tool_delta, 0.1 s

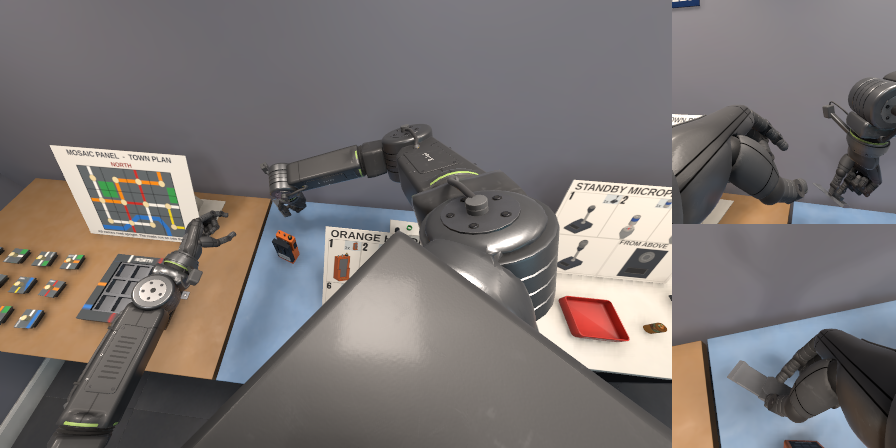R -161 618 463, -53 85 -2, 68 44 58, 8, tips 13 24 104, 13 51 105, 6 38 52, -9 34 48, -18 34 44. L -265 498 318, 60 51 62, 36 52 -77, 23, tips 13 -14 104, 13 -64 105, 5 -36 62, -8 -34 55, -18 -33 50. Base. Head -45 57. Camera 738, 0 84 54, 100 0 0

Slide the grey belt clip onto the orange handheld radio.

R490484476520503535492t502515495i502486495m500500500r501499501l500500500 L520503518516500513504t500503500i500497500m500500501r500500501l500500500 B500500500 E501500
